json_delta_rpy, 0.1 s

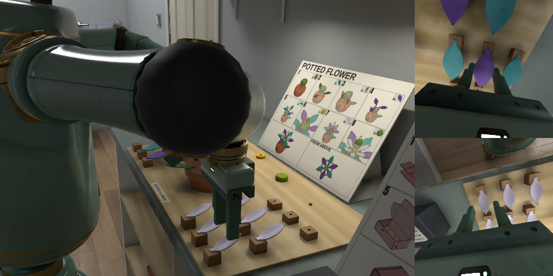R 338 -289 77, 1 0 -100, -1 100 0, 42. L 459 240 52, 1 1 -100, 0 100 1, 41. Base. Camera 97 -823 434, 34 88 -32, 93 -36 -1

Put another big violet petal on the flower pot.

{"left": {"position": {"x": -0.2, "y": -0.2, "z": 11.2}, "rotation": {"roll": 0.1, "pitch": -0.1, "yaw": -0.2}, "grip": 0.30}}
